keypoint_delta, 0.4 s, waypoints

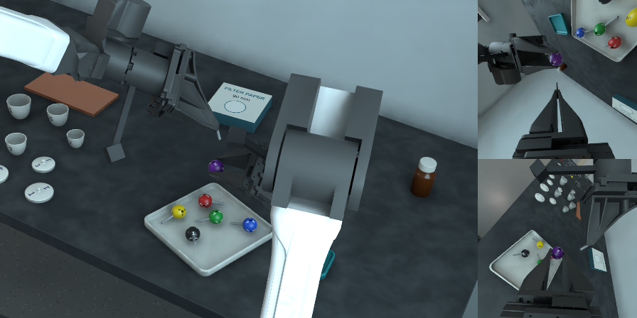R 29 721 903, -64 54 55, 28 -50 82, 22. L 13 684 954, 93 37 5, -34 77 53, 3. Camera 852, 5 61 79, 100 -8 0

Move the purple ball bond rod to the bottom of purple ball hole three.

R497482519503518470509546467 L494515459509468519502486512
